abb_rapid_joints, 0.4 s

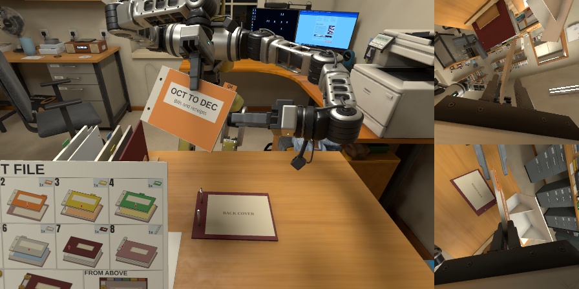R joints 109 -8 -83 75 -108 87 -7, 494 145 1137, 59 13 -80, 81 -5 59, 8. L joints 86 52 -93 51 -4 90 47, 536 265 1087, 2 -99 -10, 81 -5 59, 34. Torso joints 404. Base. Camera 995 362 1327, -80 -26 -55, -31 95 1
T_ROB_R: MoveAbsJ [108.8,-7.7,-83.1,74.5,-108.1,86.7,-6.7], vmax, fine, tool0;
T_ROB_R: g_MoveTo 7.7;
T_ROB_L: MoveAbsJ [85.9,52.4,-93.3,51.3,-3.9,89.5,47.2], vmax, fine, tool0;
T_ROB_L: g_MoveTo 33.8;
Set_torso [403.6];
Set_base [0.0,0.0,0.0];

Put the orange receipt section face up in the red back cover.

T_ROB_R: MoveAbsJ [108.8,-7.7,-83.1,74.5,-108.2,86.7,-6.7], vmax, fine, tool0;
T_ROB_R: g_MoveTo 0.3;
T_ROB_L: MoveAbsJ [85.3,52.4,-92.5,60.5,-4.4,80.3,47.8], vmax, fine, tool0;
